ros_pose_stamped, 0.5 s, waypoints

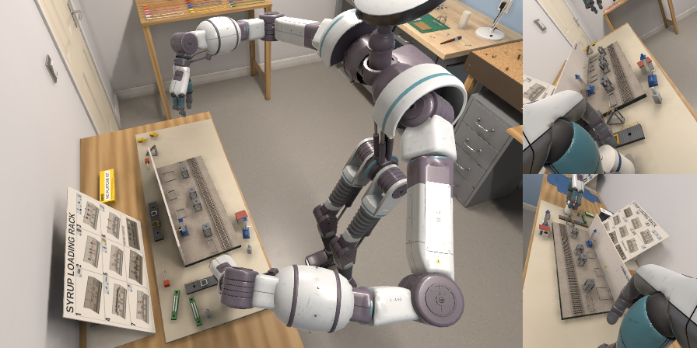R 620 -399 1084, 0 0 -100, 57 82 0, 18, tips 21 31 153, 23 85 155, 9 55 93. L 639 334 963, 0 0 -100, -26 96 0, 35, tips 22 -29 153, 30 -83 154, 5 -86 155. Base. Camera 686 809 1958, -21 -64 -74, -95 31 -1
right_pose: {position: {x: 0.6196, y: -0.3995, z: 1.0836}, orientation: {x: 0.300, y: 0.954, z: 0.000, w: 0.000}}
right_gripper: {position: 0.0180}
right_thumb: {thumb_x: 0.0215, thumb_y: 0.0312, thumb_z: 0.1534}
right_index: {index_x: 0.0229, index_y: 0.0846, index_z: 0.1545}
right_middle: {middle_x: 0.0087, middle_y: 0.0545, middle_z: 0.0930}
left_pose: {position: {x: 0.6391, y: 0.3338, z: 0.9633}, orientation: {x: -0.133, y: 0.991, z: -0.001, w: 0.001}}
left_gripper: {position: 0.0350}
left_thumb: {thumb_x: 0.0215, thumb_y: -0.0287, thumb_z: 0.1528}
left_index: {index_x: 0.0301, index_y: -0.0828, index_z: 0.1544}
left_middle: {middle_x: 0.0055, middle_y: -0.0855, middle_z: 0.1546}
base: {forward: 0.0000, left: 0.0000, turn_left: 0.000}

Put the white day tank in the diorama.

right_pose: {position: {x: 0.6194, y: -0.3996, z: 1.0835}, orientation: {x: 0.300, y: 0.954, z: 0.000, w: 0.000}}
right_gripper: {position: 0.0179}
right_thumb: {thumb_x: 0.0217, thumb_y: 0.0312, thumb_z: 0.1534}
right_index: {index_x: 0.0228, index_y: 0.0853, index_z: 0.1545}
right_middle: {middle_x: 0.0088, middle_y: 0.0546, middle_z: 0.0927}
left_pose: {position: {x: 0.6390, y: 0.3338, z: 0.9703}, orientation: {x: -0.133, y: 0.991, z: -0.001, w: 0.001}}
left_gripper: {position: 0.0195}
left_thumb: {thumb_x: 0.0225, thumb_y: -0.0353, thumb_z: 0.1521}
left_index: {index_x: 0.0297, index_y: -0.0779, index_z: 0.1538}
left_middle: {middle_x: 0.0055, middle_y: -0.0825, middle_z: 0.1537}
base: {forward: -0.0001, left: 0.0001, turn_left: 0.000}
